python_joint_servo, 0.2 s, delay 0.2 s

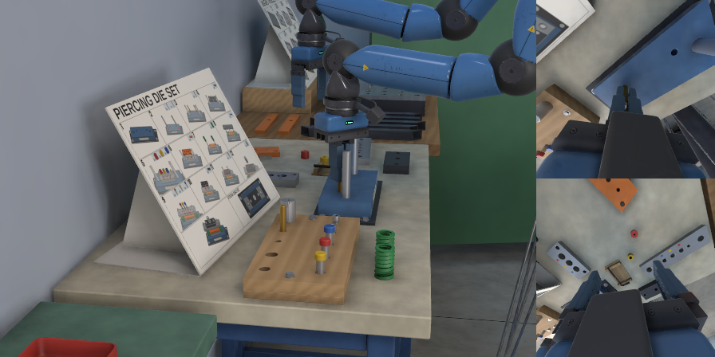R joints 3 28 75 0 -103 22, 601 -239 157, 0 0 -100, -41 -91 0, 94. L joints -17 12 83 1 -95 -32, 495 88 72, 0 -1 -100, -76 -65 1, 9. Torso joints 835. Base. Camera 341 1611 513, 18 -94 -28, -98 -19 -1
right.servo_j([0.045, 0.491, 1.302, -0.002, -1.793, 0.380])
right.gripper.move(0.094)
left.servo_j([-0.294, 0.217, 1.447, 0.009, -1.660, -0.565])
left.gripper.move(0.009)
torso.move(0.835)
base.move(0.000, 0.000, 0.000)

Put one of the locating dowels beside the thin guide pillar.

right.servo_j([0.045, 0.492, 1.300, -0.002, -1.792, 0.380])
left.servo_j([-0.294, 0.220, 1.396, 0.009, -1.611, -0.565])
left.gripper.move(0.022)
